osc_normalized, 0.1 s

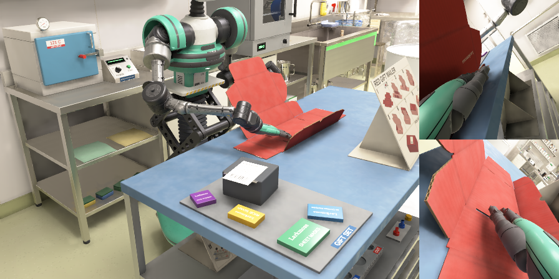R 532 -170 824, 4 12 -99, 20 97 13, 31, tips 55 104 75, 26 143 97, 4 155 100, -18 145 98, -40 123 85. L 310 82 878, 14 -39 -91, -34 84 -42, 28, tips 56 -104 74, 26 -141 100, 4 -154 102, -18 -145 97, -38 -122 86. Base. Camera 1266 -1240 1424, -64 66 -39, 73 68 -3

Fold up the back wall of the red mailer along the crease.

[0.000, 0.000, 0.000, 0.000, 0.000, 0.000, 0.68, 0.000, 0.000, 0.000, 0.002, -0.015, 0.004, -0.001, -0.008, 0.003, 0.000, 0.000, 0.000, 0.000, 0.000, 0.000, 0.114, -0.042, 0.023, 0.048, 0.018, 0.067, 0.41, 0.000, 0.000, 0.000, 0.000, 0.000, 0.000, 0.000, 0.000, 0.000, 0.000, 0.000, 0.000, 0.001, -0.003, -0.006, 0.000, 0.000, 0.000]
